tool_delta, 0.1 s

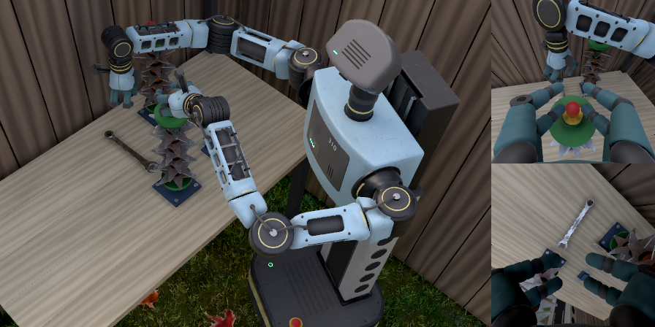R -280 1184 1129, 0 100 0, 11 0 99, 28, tips 19 -22 109, 19 22 109, -19 22 109, -19 -22 109. L -140 1031 1009, -50 50 70, 81 0 58, 26, tips 19 21 131, 19 -21 131, -19 -20 130, -19 20 131. Base. Camera 1429, 4 79 61, 100 -5 0

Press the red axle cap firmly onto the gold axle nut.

R500500500500500500501t500500500i500501500m500500500r500500500 L501500500t500500500i500500500m500498501r500502500 B500500500
